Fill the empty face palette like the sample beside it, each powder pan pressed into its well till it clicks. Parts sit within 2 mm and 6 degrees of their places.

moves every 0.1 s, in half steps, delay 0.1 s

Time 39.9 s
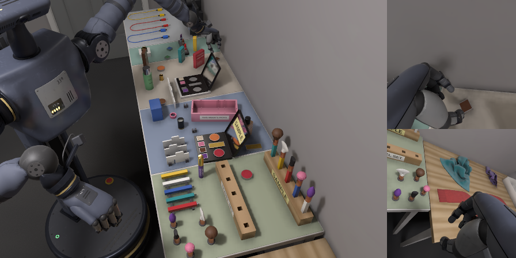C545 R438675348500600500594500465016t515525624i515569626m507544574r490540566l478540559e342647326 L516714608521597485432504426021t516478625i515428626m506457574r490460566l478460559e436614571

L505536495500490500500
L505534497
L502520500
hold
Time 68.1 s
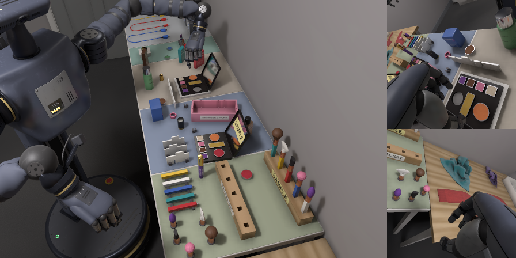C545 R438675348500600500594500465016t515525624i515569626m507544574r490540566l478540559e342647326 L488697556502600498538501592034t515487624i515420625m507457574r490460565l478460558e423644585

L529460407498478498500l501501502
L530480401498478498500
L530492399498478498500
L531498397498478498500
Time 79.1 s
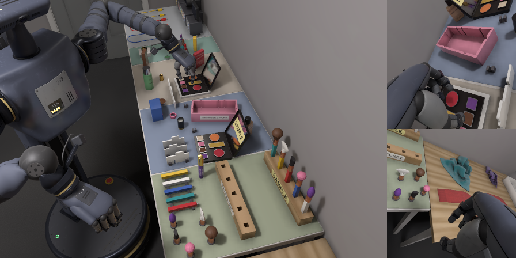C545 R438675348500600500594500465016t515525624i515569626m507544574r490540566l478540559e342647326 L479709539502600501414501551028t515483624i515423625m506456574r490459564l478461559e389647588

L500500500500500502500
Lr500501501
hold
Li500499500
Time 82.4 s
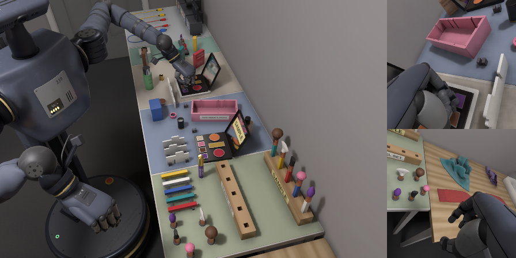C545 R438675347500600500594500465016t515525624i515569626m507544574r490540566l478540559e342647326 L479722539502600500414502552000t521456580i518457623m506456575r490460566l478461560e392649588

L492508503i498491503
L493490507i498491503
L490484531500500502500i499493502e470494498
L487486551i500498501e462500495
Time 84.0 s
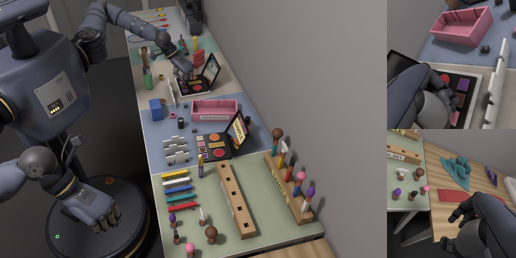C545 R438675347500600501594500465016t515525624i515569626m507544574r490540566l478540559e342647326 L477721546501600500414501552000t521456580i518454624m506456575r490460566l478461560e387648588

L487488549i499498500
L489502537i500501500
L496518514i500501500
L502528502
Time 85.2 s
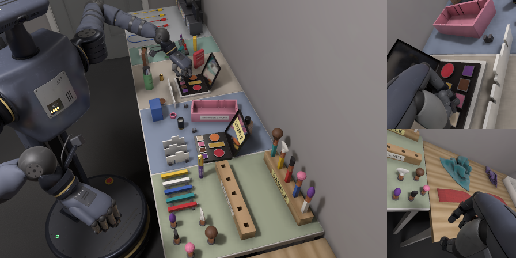C545 R438675347500600501594500465016t515525624i515569626m507544574r490540566l478540559e342647326 L475722554502600500414502551000t521457581i518457623m506456575r490460566l478461560e382649587

L490484531i499494502e478502495
L487486549i499497501e469510494
L489502537i500499500e482510496
L496518514e496506499
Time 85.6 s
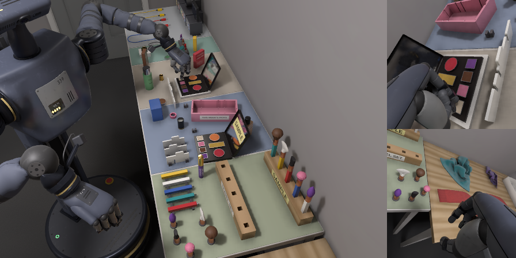C545 R438675347500600500594500465016t515525624i515569626m507544574r490540566l478540559e343647326 L473719561501600500414501551000t521456580i517451625m506456575r490460566l478461560e377650586

L502530502e506510501
L502530498i500499501
L496530501
Li499495502
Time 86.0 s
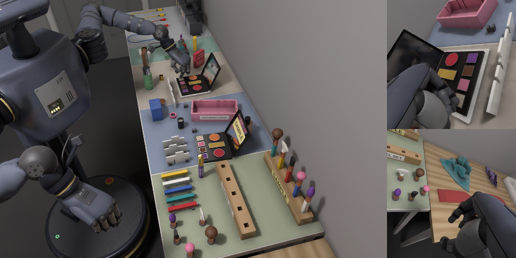C545 R438675347500600501594500465016t515525624i515569626m507544574r490540566l478540559e342647326 L474722561502600500414502551000t521456580i518457622m506456575r490460566l478461560e379651586

hold
Li499493503
L491524505
L489506505i498491503
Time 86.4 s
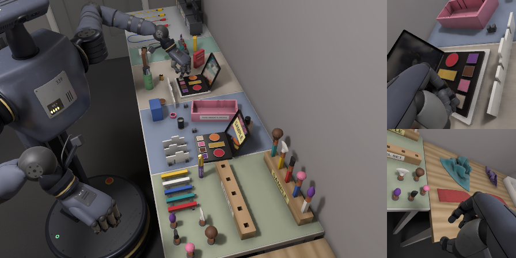C545 R438675347500600501594500465016t515525624i515569626m507544574r490540566l478540559e342647326 L474722561502600500414502551000t521456580i518458622m506456575r490460566l478461560e379651586

L495488503i498490503
L525482506i499493502
L553482507i500499501
L566492507
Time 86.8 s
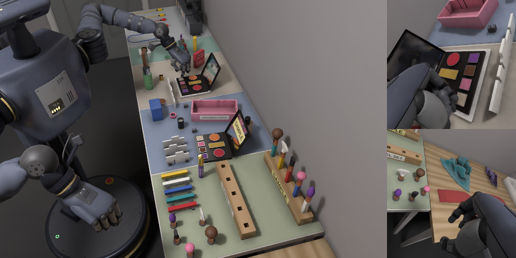C545 R438675348500600500594500465016t515525624i515569626m507544574r490540566l478540559e343647326 L475720562500600500414500551000t521456580i517449625m506456575r490460566l478461560e380650587

L561502509i500503499
L537514507i500503499
L512524502
L498532500i500502500
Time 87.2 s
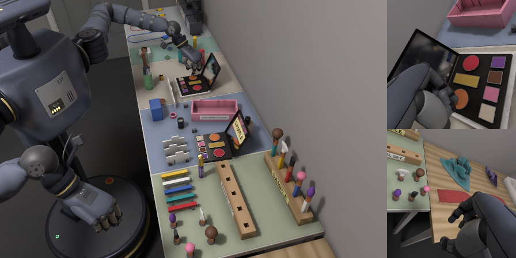C545 R438675348500600500594500465016t515525624i515569626m507544574r490540566l478540559e342647326 L487721564500600500414500552000t521456580i517451625m506456575r490460566l478461560e392651588

L496540499i500501500
L494542501e500514500
hold
hold
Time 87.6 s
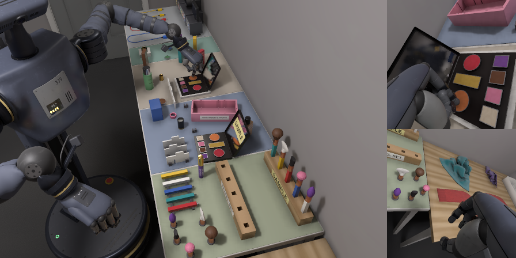C545 R437675347501600501594500465016t515525624i515569626m507544574r490540566l478540559e342647326 L488722563503600500414503551000t521456580i518458622m506456575r490460566l478461560e393652588

Li499494502
L487534504
L487512504i499493502
L490490497i499493502
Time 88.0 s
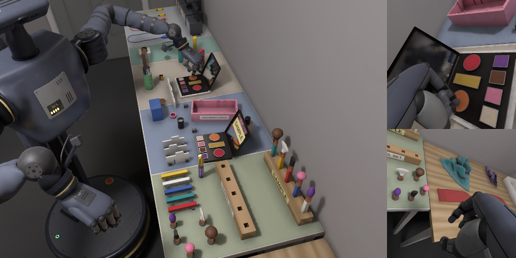C545 R437675347500600501594500465016t515525624i515569626m507544574r490540566l478540559e343648326 L488722564502600500414502551000t521457580i518456623m506456575r490460566l478461560e392653588

L505484462i499493502
L516484432i499495502
L510502445i499497501
L505518480i500501500
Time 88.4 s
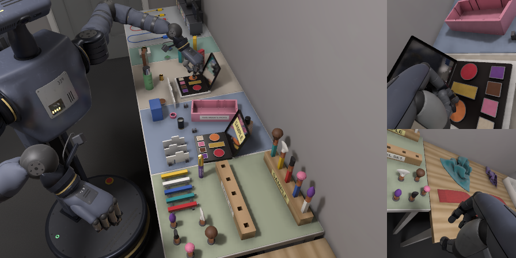C545 R438674348500600500594500465016t515525624i515569626m507544574r490540566l478540559e343648326 L489719555500600500414500552000t521456580i517451625m506456575r490460566l478461560e396649589

L502534500i500502499
L499540504
L493540505i500498501
L491538507i499494502
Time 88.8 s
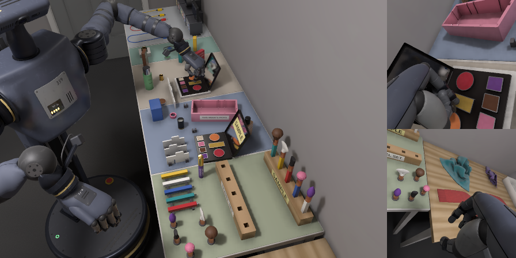C545 R437674347500600501594500465016t515525624i515569626m507544574r490540566l478540559e343647326 L490722553502600499414503551000t521457580i518456623m506456575r490460566l478461560e398649589

hold
hold
L491512507i499492503e496504499
L492490501i499491503e488500500
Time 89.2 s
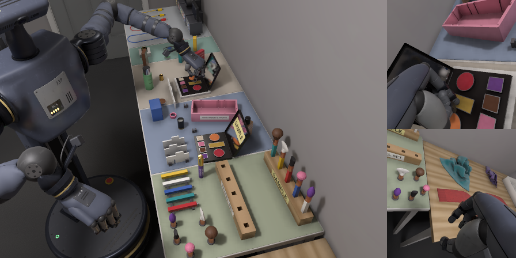C545 R437675347500600501594500465016t515525624i515569626m507544574r490540566l478540559e342647326 L490722553502600499414502551000t521457580i518455623m506456575r490460566l478461560e397650589

L507484467
L515486433i500499500
L509502447i500502499
L503518480
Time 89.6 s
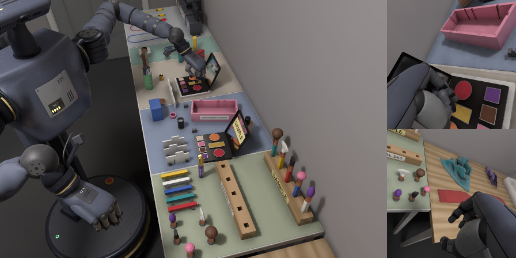C545 R438675348500600500594500465016t515525624i515569626m507544574r490540566l478540559e342647326 L491719546500600500414500552000t521456580i517451625m506456575r490460566l478461560e401648589

L502534500i499498501
L499538504i500498501
L495538507i500498501
Li499496501
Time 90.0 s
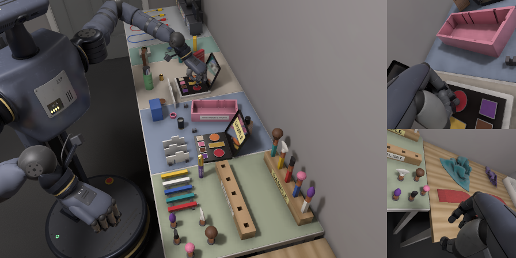C545 R437674347501600500594500465016t515525624i515569626m507544574r490540566l478540559e342647326 L492722543502600499414502552000t521457580i518458623m506456575r490460566l478461560e404648588

Li499495502
hold
L491532509i499492503
L493512509e492506501
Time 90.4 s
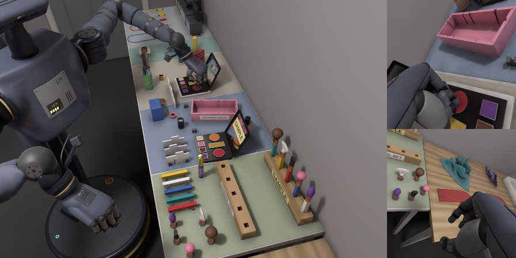C545 R437675347500600501594500465016t515525624i515569626m507544574r490540566l478540559e342647326 L493722543503600499414503551000t521457581i518459622m506456575r490460566l478461560e404648588

L493482507i498491503
L497444506i498490503
L499410504i499497501
L495400505i500501500e480496501
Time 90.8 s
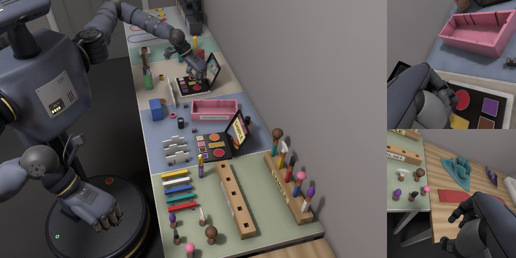C545 R439675348500600500594500465016t515525624i515569626m507544574r490540566l478540559e343647326 L492714544500600500414500551000t521456580i517450625m506456575r490460566l478461560e400647589

L496404512e480502501
L496412530e480502501
L493420550e476502501
L487438565
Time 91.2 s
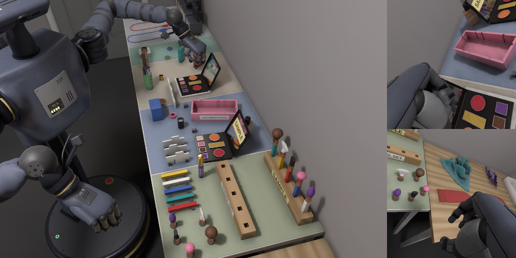C545 R438675347500600500594500465016t515525624i515569626m507544574r490540566l478540559e342647326 L491693549501600500414500552000t521456580i517451625m506456575r490460566l478461560e395647589

L484456572
L486474571
L489488563
L491496547
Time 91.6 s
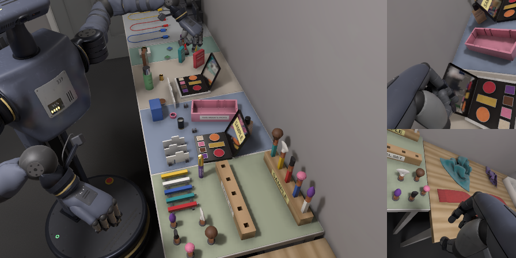C545 R438675347500600500594500465016t515525624i515569626m507544574r490540566l478540559e342647326 L488684564501600500414501552000t521456580i517451625m506456575r490460566l478461560e390648588

L493500533
L496500518
hold
hold
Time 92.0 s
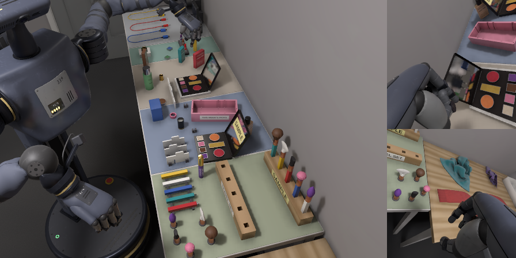C545 R438675348500600500594500465016t515525624i515569626m507544574r490540566l478540559e342647326 L486684570500600500414500552000t521456580i517451625m506456575r490460566l478461560e389649588

hold
Lt500500502i499498501
Lt499502518i498484504
Lt497519538i497463503
Lt496542540i499451499l501500500
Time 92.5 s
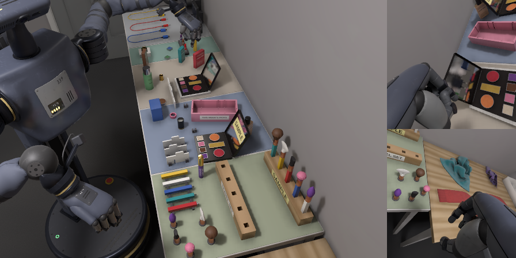C545 R438675348500600500594500465016t515525624i515569626m507544574r490540566l478540559e342647326 L486684570500600500414500552000t519459600i515437628m506456575r490460566l478461560e389648588

Lt496552524i500458496
Ll501500500
Lt499519498
hold
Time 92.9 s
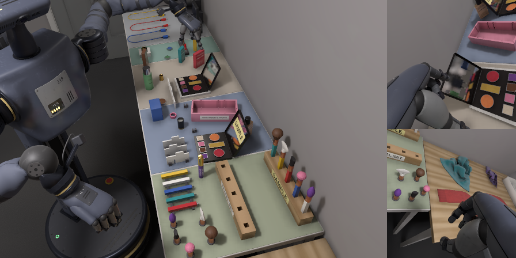C545 R438675348500600500594500465016t515525624i515569626m507544574r490540566l478540559e342647326 L486684570500600500414500552068t516509624i515397624m506456575r490460566l478461560e389648588

hold
hold
hold
hold
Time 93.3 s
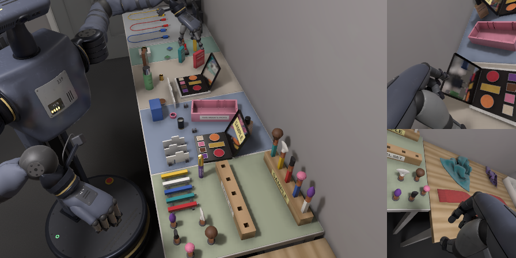C545 R438675348500600500594500465016t515525624i515569626m507544574r490540566l478540559e342647326 L486684570500600500414500552071t516512623i515396624m506456575r490460566l478461560e389648588

hold
hold
hold
hold
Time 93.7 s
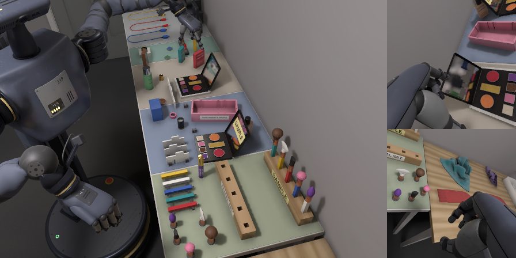C545 R438675348500600500594500465016t515525624i515569626m507544574r490540566l478540559e342647326 L486684570500600500414500552071t516512623i515396624m506456575r490460566l478461560e389648588

done
